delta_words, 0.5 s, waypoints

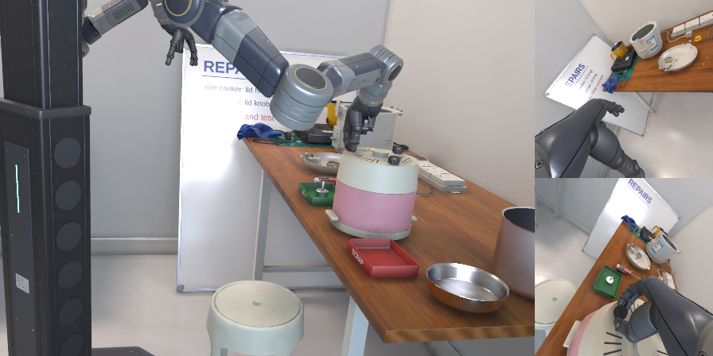R 237 251 1232, 0 100 -1, -5 1 100, 19, tips 16 31 123, 23 64 125, 7 65 125, -10 41 57, -22 41 52. L -265 112 1634, 0 100 0, -55 0 -83, 96, tips 15 12 123, 23 -106 124, 6 -106 125, -10 -40 66, -21 -39 60. Base. Camera 460, 2 28 96, 100 -9 0

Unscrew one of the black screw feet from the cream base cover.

R right 2 away 1 tipaway 1 ccw 53 close 15t500514495i499492497m500493497r499501499l500500500 L right 0 tipaway 0t500500500i500500500m500500500r500500500l500500500 B500500500
